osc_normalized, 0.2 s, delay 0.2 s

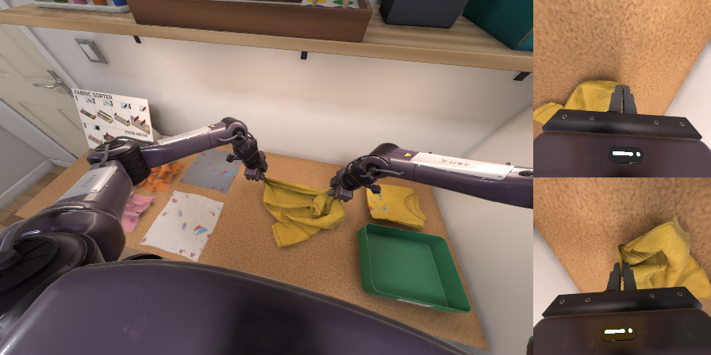R 556 -140 89, 19 19 -96, -98 1 -20, 4. L 559 156 89, 20 -19 -96, 98 -1 20, 2. Base. Camera 128 19 710, 57 15 -81, 26 -97 0

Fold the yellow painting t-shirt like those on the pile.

[0.074, -0.002, -0.090, -0.019, 0.026, -0.013, 1.00, 0.068, 0.001, -0.088, -0.005, 0.039, -0.006, 1.00, 0.000, 0.000, 0.000]
